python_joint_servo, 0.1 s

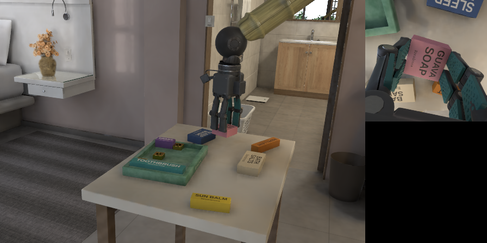R joints 140 26 21 101 -43 -53 46, 758 -266 85, 0 0 -100, -29 -96 0, 54. Torso joints 511. Camera 465 686 394, 39 -87 -30, -91 -42 3
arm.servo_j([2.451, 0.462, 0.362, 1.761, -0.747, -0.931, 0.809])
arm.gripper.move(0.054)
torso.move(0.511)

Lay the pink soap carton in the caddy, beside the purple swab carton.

arm.servo_j([2.419, 0.370, 0.355, 1.686, -0.651, -0.921, 1.046])
arm.gripper.move(0.050)
